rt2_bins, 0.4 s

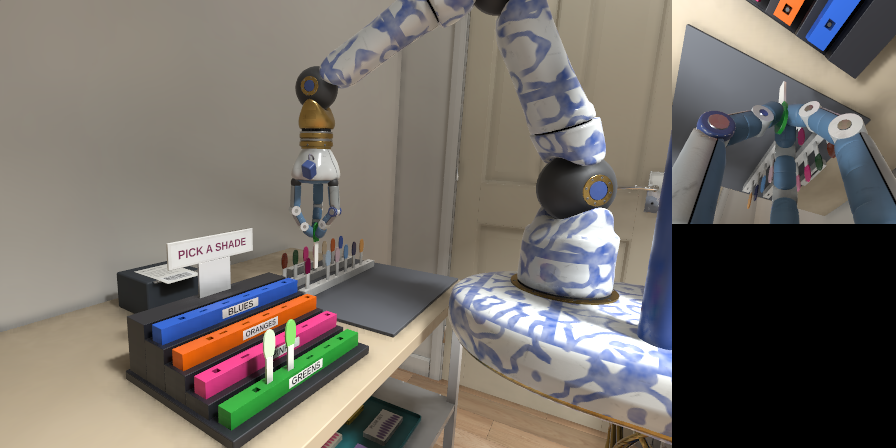R 458 162 179, -1 0 -100, 100 -2 -1, 0, tips 0 -9 146, 5 4 145, -6 5 144. Base. Camera 28 758 325, 53 -83 -18, -84 -55 3

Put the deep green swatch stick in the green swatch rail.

0 81 199 116 129 133 125 234 128 128 128 129 127 128 128 128 128 128 128 128
